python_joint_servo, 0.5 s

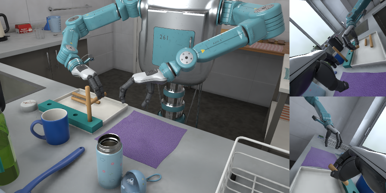R joints 62 55 -71 90 -50 35 127, 524 -164 88, 1 51 -86, 58 70 42, 10, tips 15 32 125, 21 57 125, 4 56 126. L joints 102 27 -118 93 59 -8 38, 558 -3 116, 17 -29 -94, -51 79 -34, 60, tips 15 -9 125, 21 -85 125, 4 -84 125. Torso joints 300. Base. Camera 1188 282 479, -83 -33 -45, -38 92 4
right.servo_j([1.077, 0.954, -1.239, 1.562, -0.865, 0.606, 2.223])
right.gripper.move(0.010)
right.move_thumb(0.015, 0.032, 0.125)
right.move_index(0.021, 0.057, 0.125)
right.move_middle(0.004, 0.056, 0.126)
left.servo_j([1.779, 0.474, -2.064, 1.615, 1.032, -0.148, 0.657])
left.gripper.move(0.060)
left.move_thumb(0.015, -0.009, 0.125)
left.move_index(0.021, -0.085, 0.125)
left.move_middle(0.004, -0.084, 0.125)
torso.move(0.300)
base.move(0.000, 0.000, 0.000)

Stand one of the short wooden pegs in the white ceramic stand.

right.servo_j([0.677, 0.950, -0.862, 1.596, -0.411, 0.292, 2.140])
right.gripper.move(0.000)
right.move_thumb(0.017, 0.046, 0.121)
right.move_index(0.020, 0.049, 0.123)
right.move_middle(0.005, 0.051, 0.123)
left.move_index(0.021, -0.084, 0.125)
